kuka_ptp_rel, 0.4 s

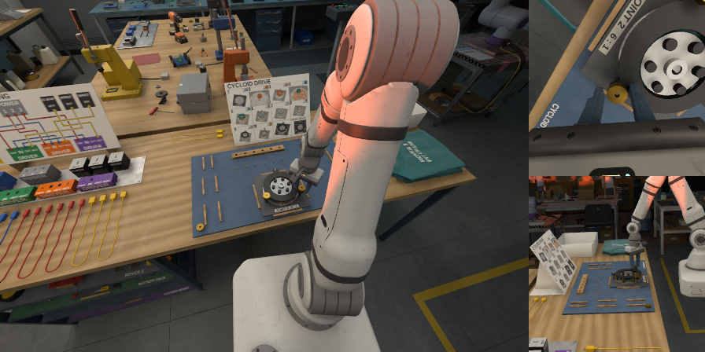R joints 9 20 135 0 25 -149, 418 -55 75, 0 0 -100, 64 77 0, 35. Torso joints 544. Base. Head -6 52. Camera -2 142 708, 61 -7 -79, -11 -99 0

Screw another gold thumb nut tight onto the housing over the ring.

PTP_REL {A1 0.02, A2 0.03, A3 0.06, A4 0.01, A5 -0.08, A6 -0.07}
GRIP(0.1)
